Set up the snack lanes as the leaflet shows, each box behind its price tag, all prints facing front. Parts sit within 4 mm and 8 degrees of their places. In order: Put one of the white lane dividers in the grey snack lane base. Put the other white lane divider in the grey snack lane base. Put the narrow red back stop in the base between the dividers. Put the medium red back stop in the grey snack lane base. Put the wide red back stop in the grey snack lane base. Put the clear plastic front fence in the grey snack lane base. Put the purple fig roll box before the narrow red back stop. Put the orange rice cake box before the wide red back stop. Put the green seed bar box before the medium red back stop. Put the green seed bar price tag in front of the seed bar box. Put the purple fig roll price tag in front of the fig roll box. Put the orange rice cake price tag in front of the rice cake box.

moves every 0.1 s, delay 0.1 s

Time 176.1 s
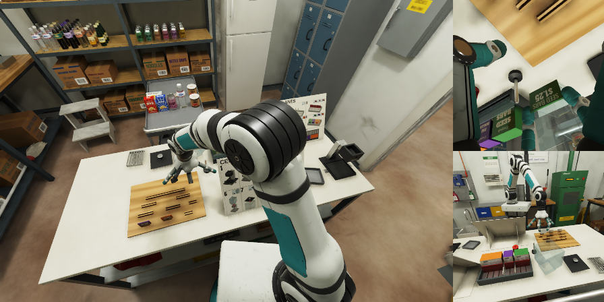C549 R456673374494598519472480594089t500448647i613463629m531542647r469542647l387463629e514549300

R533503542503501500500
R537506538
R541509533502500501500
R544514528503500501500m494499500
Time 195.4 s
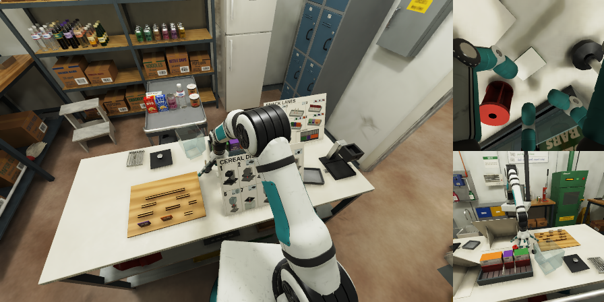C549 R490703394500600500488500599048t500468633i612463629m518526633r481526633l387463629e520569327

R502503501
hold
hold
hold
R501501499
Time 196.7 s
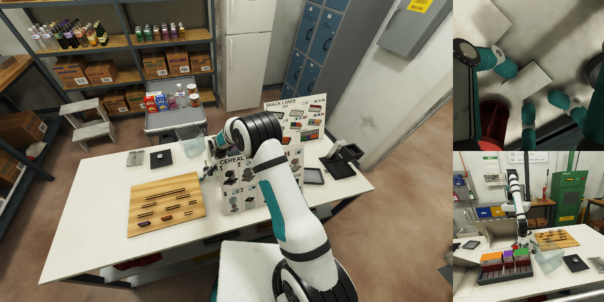C549 R490714395500600500487500599048t500468633i612463629m518526633r481526633l387463629e518576331

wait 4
R501499499
R501500499
hold
R501500499
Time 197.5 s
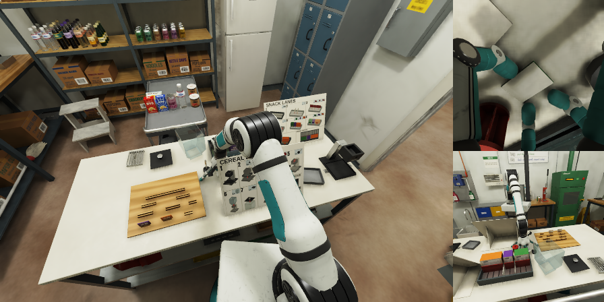C549 R490715395500600500487500599048t500468633i612463629m518526633r481526633l387463629e518577332

hold
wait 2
Rt500503500m498497500r502497500
Rt500505500m497496500r503496500
Rt500504500m497496500r503496500
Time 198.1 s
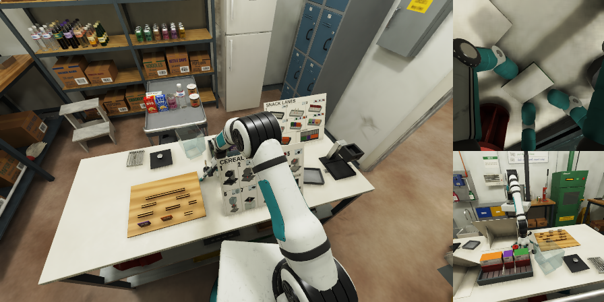C549 R491715395500600500487500599043t500470633i612463629m517524633r483524633l387463629e518577332

Rm497496500r503496500
R500500499t500503500m497496500r503496500
Rt500506500m497496500r503496500
R501499499500499500500t500501500m497496500r501498500
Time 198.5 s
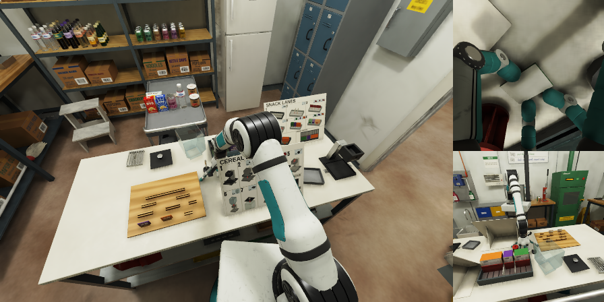C549 R490715395500600500487500599035t500473633i612463629m514520633r485521633l387463629e518577332

R501500499t500501499m500499499r501499499
Rt500503497i497501502m499497497r502497497l503501503
Ri494502505m499497497l506502505
Ri494502505l506502505
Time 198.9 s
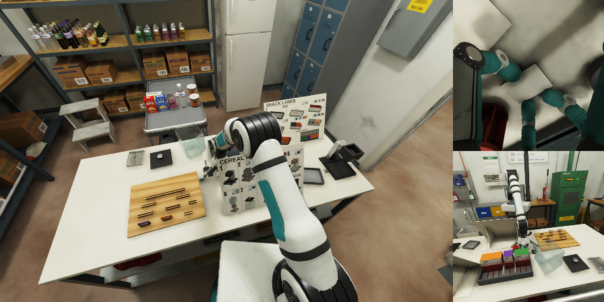C549 R490715395500600500486500599035t500473632i611464631m514520633r486520633l388464630e518577332

Ri494502505l506502505
Ri494502505l506502505
hold
Ri494502505l506502505
hold
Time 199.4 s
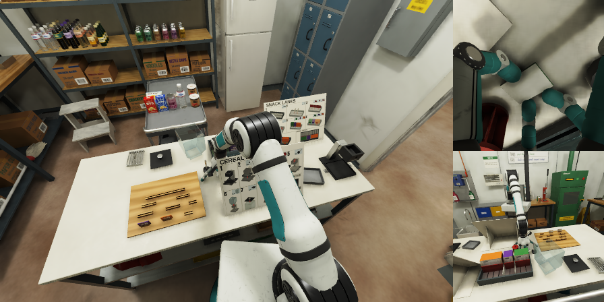C549 R490715395500600500486500599035t500473632i606465635m514520632r486520632l393465634e518577332

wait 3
R501500499
hold
hold
R501496499
R501492499
R501490499i496502503l503501502
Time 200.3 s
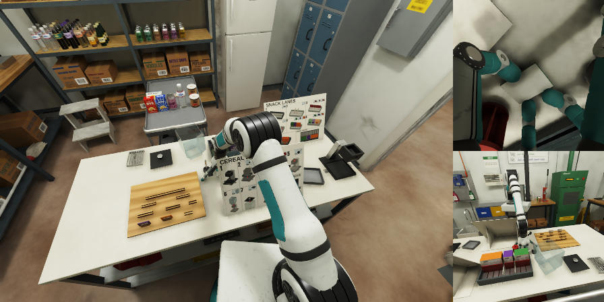C549 R490715395500600499486501599035t500473632i604466637m514520632r486520632l395466636e518577332

R501490498
R501490498i498501501
R501490499i498500501l502501501
Ri498500501l503501502
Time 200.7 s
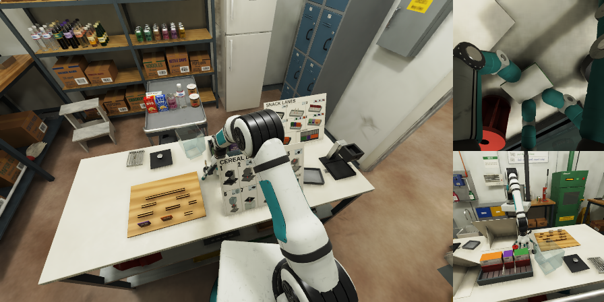C549 R490711395500600500486500599035t500473632i600468640m514520632r486520632l399467639e519574330

R501498499i497501502l504501502
Rl504501502
hold
R501498499l504501502
R501495499
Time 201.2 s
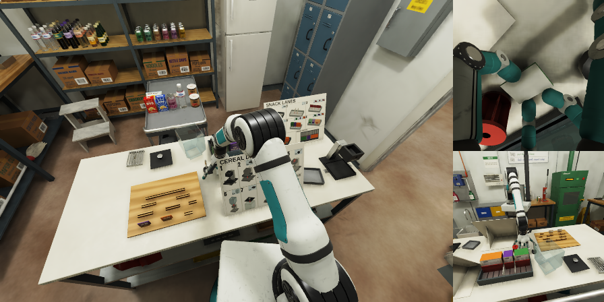C549 R490709395500600500486500599035t500473632i596469642m514520632r486520632l404469642e519573330

R501490499
R501482499
R500474499
R499465499
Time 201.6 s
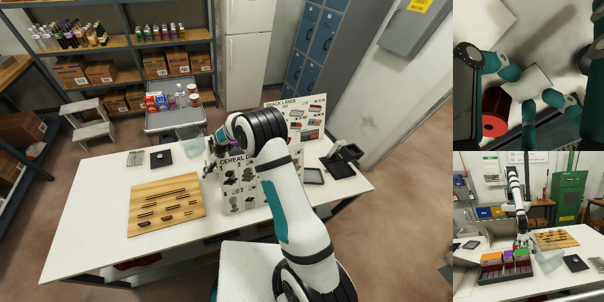C549 R491705395500600500486500599035t500473632i596469642m514520632r486520632l406469643e520571328

R496457498
R490453496
R482453494500501500500
R472459492
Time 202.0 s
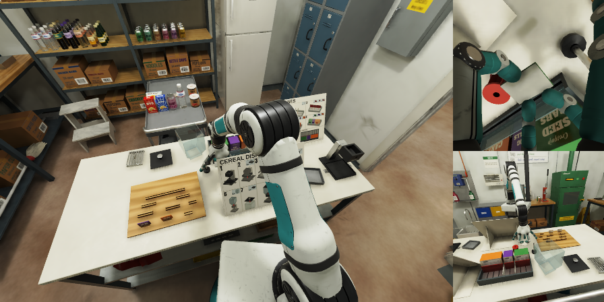C549 R487686394500600500486500599035t500473632i596469642m514520632r486520632l407469643e521560319

R464467488
R458478483500501500500
R455487479m498497499r501497499
R455494477
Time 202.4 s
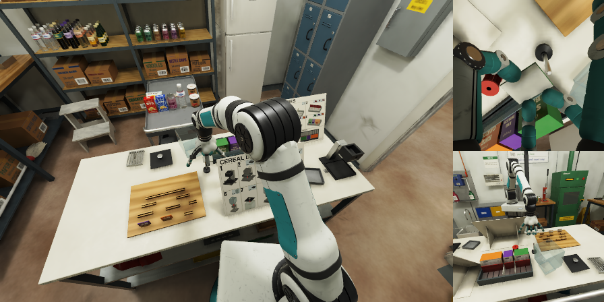C549 R470673388500600500487500599035t500473632i596469642m514520632r486520632l407469643e515557313

R456500475500501501500
R457504472
R457506470
R459508469500501500500
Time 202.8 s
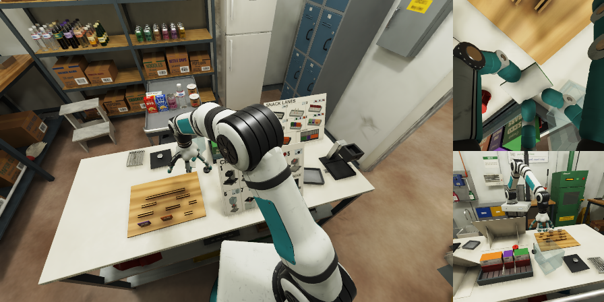C549 R450674377500600501489499599035t500473632i596469642m514520633r485520633l407469643e507559309

R460509468
R462510467
R463511466500501501500
R465512464
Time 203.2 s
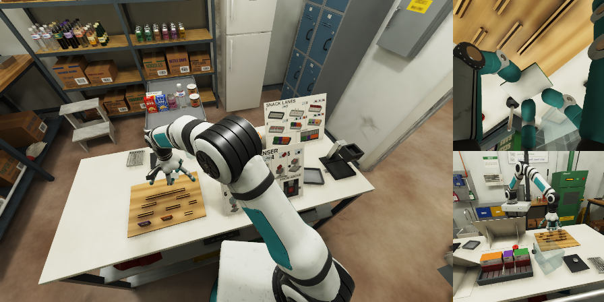C549 R435678365501600501490499599035t500473632i596469642m514520633r485520633l407469643e500562306

R466513463
R468514462
R470515461499501500500
R473514462
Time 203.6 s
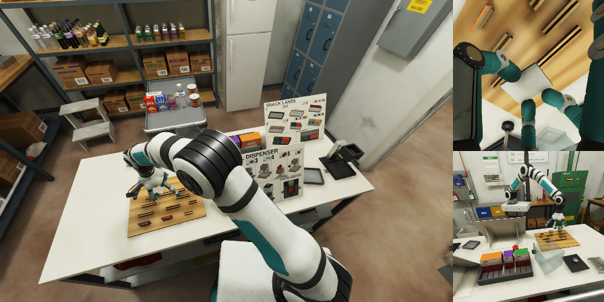C549 R418685347501600501491499600035t500473632i596469642m514520633r485520633l407469643e489567299

R477514465500501501500
R484513470
R490511477
R495509486
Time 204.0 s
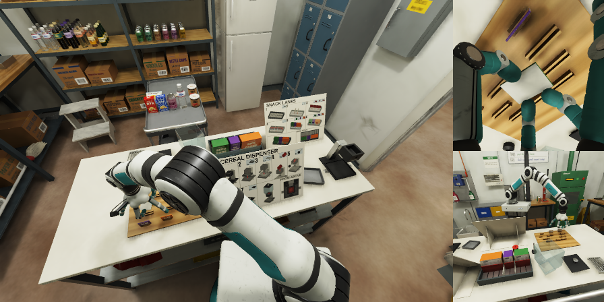C549 R409692333500600501492499600035t500473632i596469642m514520633r485520633l407469643e484571294

R498507493
R500504497
hold
hold
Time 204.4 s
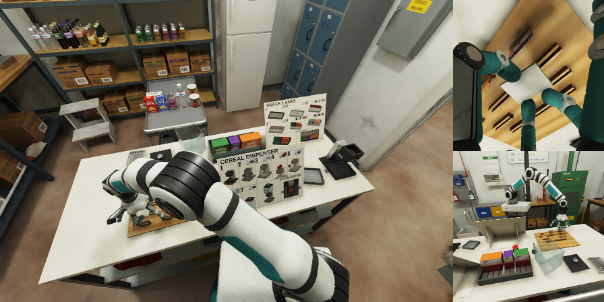C549 R407694330500600500492500600035t500473632i596469642m514520633r485520633l407469643e483572294

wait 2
B500500501
B496499511
B489497528
B483495544
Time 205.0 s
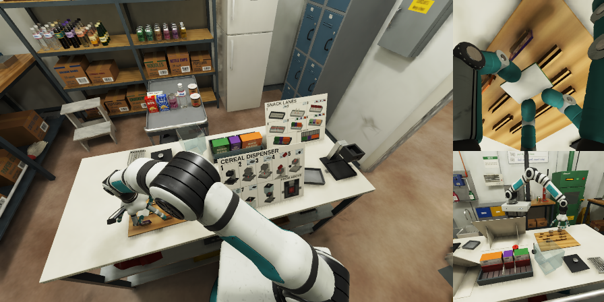C549 R407695329500600500492500600035t500473632i596469642m514520633r485520633l407469643e482572291

B480494552
B480494551
B484496541
B491498524
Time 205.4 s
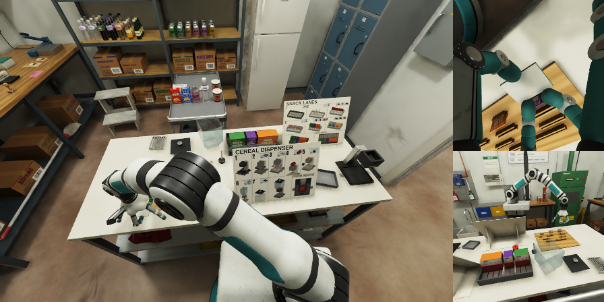C549 R407694330500600501492499600035t500473632i596469642m514520633r485520633l407469643e482572293

hold
hold
hold
hold
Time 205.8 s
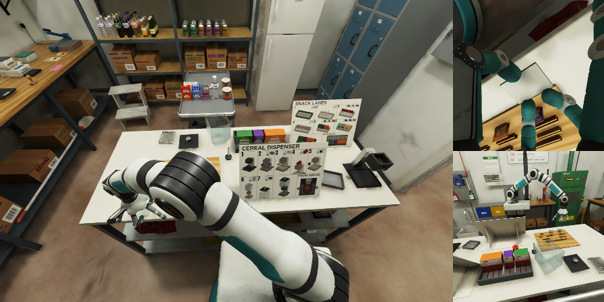C549 R407695330500600500492500600035t500473632i596469642m514520633r485520633l407469643e483572294

hold
R501502499
R501506500m499496498r501497498
R501511500
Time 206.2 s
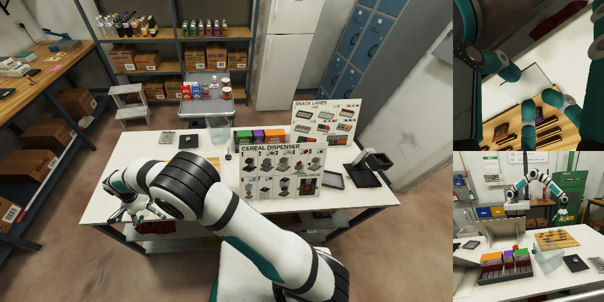C549 R407695330500600500492500600035t500473632i596469642m514520633r485520633l407469643e482573294

R501516500
R502523500
R502526500
R502524500
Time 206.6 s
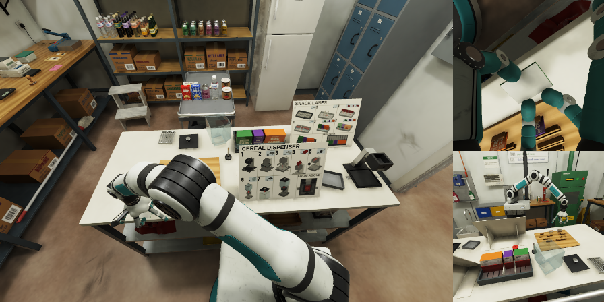C549 R408702330500600500492500600035t500473633i596469642m514519633r485520632l407469643e480576295

R501519500
R501513499
R501508499
R501506499
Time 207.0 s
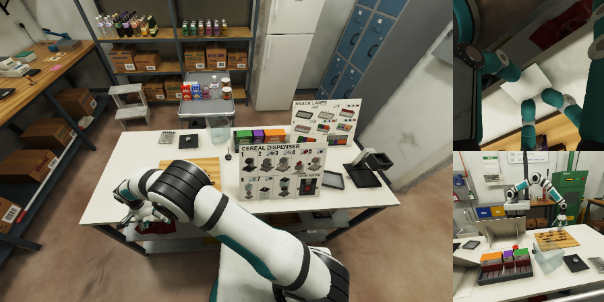C549 R408712330500600500492500600035t500473633i596469642m514519633r485520632l407469643e478582297

R501506499
R501506500
R501504500
R501502499
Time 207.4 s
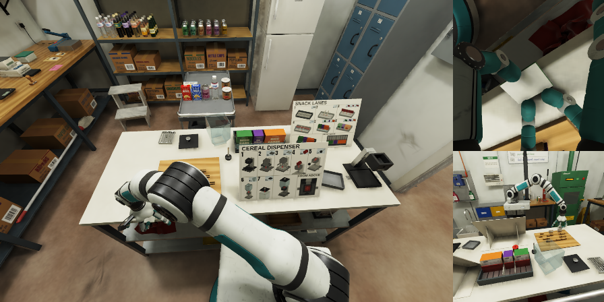C549 R408715330500600500492500600035t500473633i596469642m514519633r485520632l407469643e477584297

R501500499
R501500499500501500500
hold
hold
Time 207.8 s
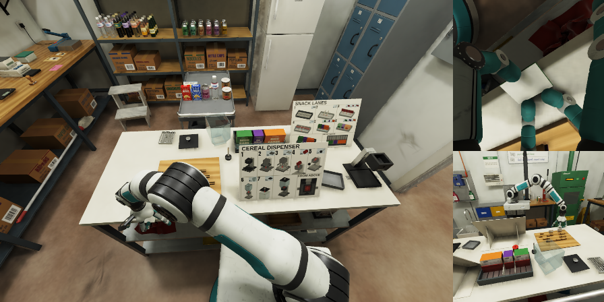C549 R408715330500600500493500600035t500473632i596469642m514519632r485520632l407469643e476584297

Rt500503499m500497499r501498499
R501499499t500501500m500499500r500499500
Rt500499500m500501500r500501500
Rr499501500
Rt500498500m501501500
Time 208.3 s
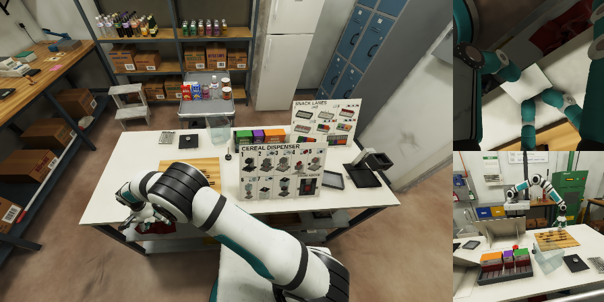C549 R408715330500600500493500600035t500473633i596469642m514520632r485520632l407469643e477584297

Rt500498500m501501500r499501500
Rt500497500m503503500r498503500
Rt500496500i506498496m504505500r497505500l494498496
Rt500498500i511496492m504505500l488496492
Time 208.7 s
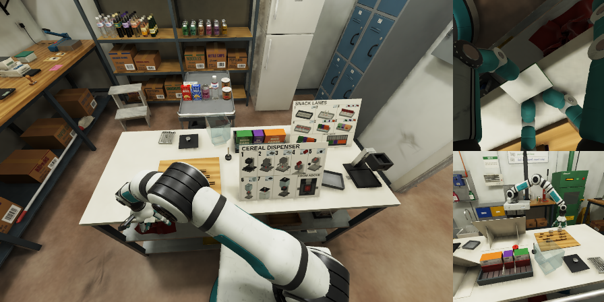C549 R408715330500600500493500600042t500469633i597469642m516522632r483523632l406469642e477584297

Ri511496492l485495490
Ri510497492l487496491
Ri507498494l492498493
Ri505498495l496499496
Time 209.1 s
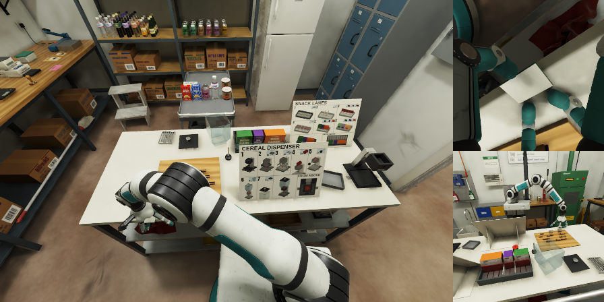C549 R408715330500600500493500600047t500468633i608465633m518526632r482525632l390464632e477584297

R501496500
R501492500i502499498l496499496
R501485499l496499496
R501480499
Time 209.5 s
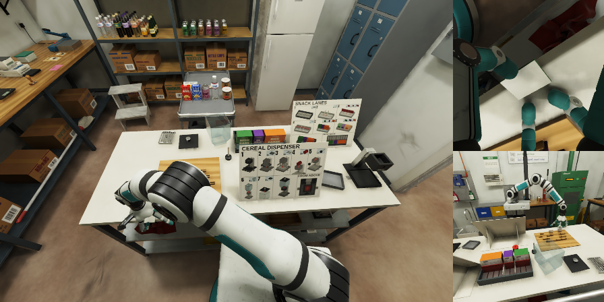C549 R408713330500600500493500600047t500468633i612463629m518526632r482525632l391465633e477583297

R501478499
R502479499
R501484499
R501490499
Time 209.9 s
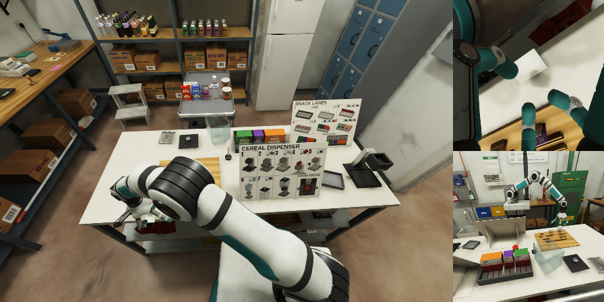C549 R408704330500600500493500600047t500468633i613463629m518526632r482525632l391465633e479578296

hold
R501498500
hold
hold
hold
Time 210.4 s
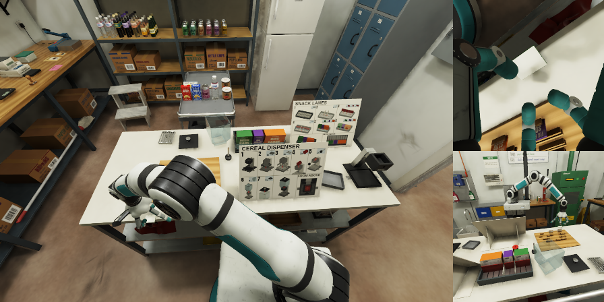C549 R408703330500600500493500600047t500468633i613463629m518526632r482525632l391465633e480576295

Rt500493506m504505506r496506506
Rt500477514m515520515r485520515
Rt500458515m525534516r475534516
Rt500455509m529540508r471540508
Rt500465501m520527501r480527501
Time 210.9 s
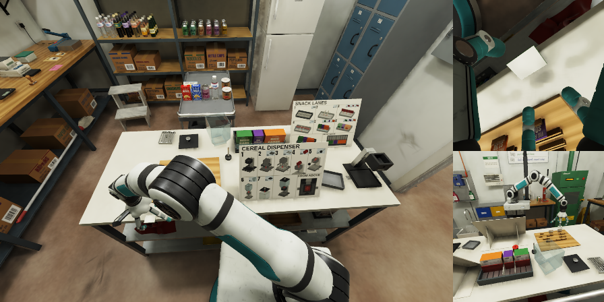C549 R408703330500600500493500600125t500430649i613463629m541557650r459557650l391465633e480576295

Rt500480497m512516497r488516497
hold
Rt500497499
hold
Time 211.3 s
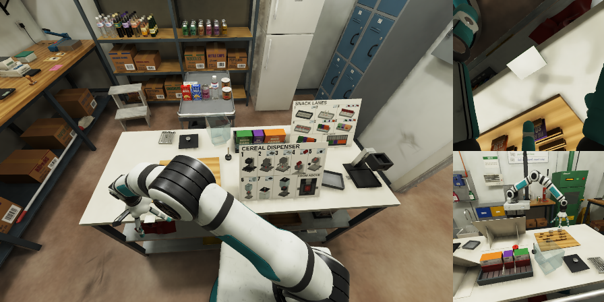C549 R408703330500600500493500600159t500410647i613463629m552572647r448572647l391465633e480576295

R501498499t500506500m499499499r501499499
R501498498501500500500t500511500m497496500r503496500
R501499497502500500500t500512500m495493500r505494500
R501499496505500500500t500510500m494492500r506492500
